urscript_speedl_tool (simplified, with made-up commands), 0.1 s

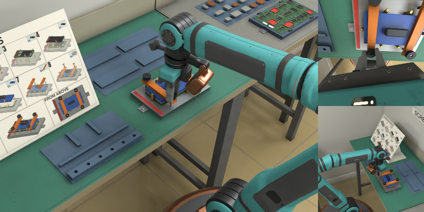R 99 923 1041, 0 100 0, 50 -1 86, 23. Camera 984, 4 68 73, 100 -6 0

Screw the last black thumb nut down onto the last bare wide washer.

speedl(in_tool([0.000, 0.001, 0.000, 0.08, 0.01, -0.97]), a=5)
rq_move(166)
